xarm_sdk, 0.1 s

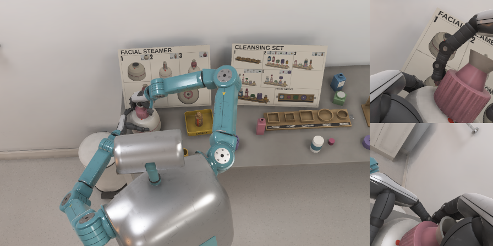R 561 -159 143, 0 -1 -100, 86 50 -1, 66, tips 15 6 124, 21 87 126, 4 87 126. L 562 -147 82, -8 -94 -34, -100 9 -1, 96, tips 16 19 119, 22 -114 120, 5 -116 121. Base. Camera -472 162 1604, 49 -25 -83, -52 -85 -5
right.set_servo_cartesian([560.7, -159.3, 143.1, -179.5, 0.6, 120.2])
right.set_gripper_position(584)
right.move_thumb(15.2, 6.0, 124.4)
right.move_index(21.1, 86.8, 125.6)
right.move_middle(3.6, 87.1, 125.8)
left.set_servo_cartesian([562.0, -146.6, 82.0, -178.5, -70.2, -96.6])
left.set_gripper_position(850)
left.move_thumb(16.0, 19.1, 119.1)
left.move_index(21.6, -114.0, 119.5)
left.move_middle(4.6, -115.7, 120.8)
base.move(0.0, 0.0, 0.0)

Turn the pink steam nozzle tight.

right.set_servo_cartesian([562.6, -160.0, 143.1, -180.0, 0.3, 137.7])
right.set_gripper_position(583)
right.move_thumb(15.3, 6.1, 124.4)
right.move_index(21.1, 87.0, 125.6)
right.move_middle(3.7, 87.4, 125.8)
left.set_servo_cartesian([562.5, -146.9, 81.0, -179.0, -70.1, -96.0])
left.move_thumb(14.9, -14.0, 125.1)
left.move_index(19.9, -98.8, 124.4)
left.move_middle(4.7, -98.7, 123.8)
base.move(-0.1, -0.1, 0.0)
